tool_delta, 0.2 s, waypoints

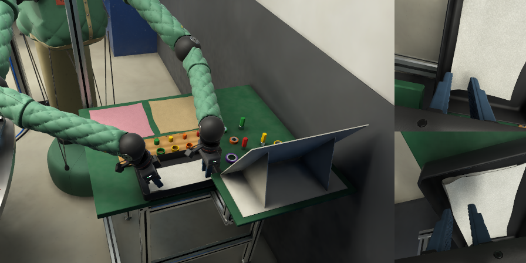R -72 935 826, 39 91 15, -35 0 94, 24. L 102 940 889, 0 100 0, -35 0 94, 25. Base. Camera 1771, 5 64 76, 100 -7 0

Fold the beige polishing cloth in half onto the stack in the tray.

R495500488500500500505 L500501487501500500504 B500500500
